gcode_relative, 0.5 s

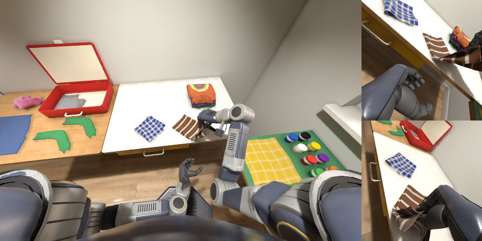R 454 -111 883, 5 9 -99, 61 78 10, 0, tips 13 40 124, 22 50 126, 2 49 126, -13 47 122, -28 49 110. L 287 -82 775, 49 -78 -39, -71 -61 34, 46, tips 15 -16 124, 21 -78 125, 4 -77 125, -13 -78 122, -27 -80 110. Base. Head 0 54. Camera 105 0 1431, 58 0 -81, 0 -100 0

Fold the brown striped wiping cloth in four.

T1 G91 G1 X20.2 Y26.5 Z0.7 A-8.9 B7.1 C-0.6 S0.0
T2 G91 G1 X0.1 Y0.3 Z0.0 A0.0 B0.0 C0.0 S46.4
